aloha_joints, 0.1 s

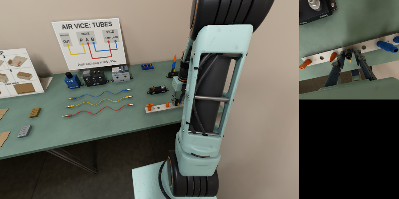R joints 13 22 -11 117 7 43 -28, 418 -161 46, 0 1 -100, -1 -100 -1, 34. Torso joints 325. Base. Camera -4 117 599, 65 -15 -75, -23 -97 0
[0.227, 0.376, -0.199, 2.036, 0.118, 0.746, -0.492, 0.24, 0.325, 0.000, 0.000, 0.000]

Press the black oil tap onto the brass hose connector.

[0.227, 0.376, -0.199, 2.037, 0.118, 0.745, -0.493, 0.24, 0.324, 0.000, 0.000, 0.000]
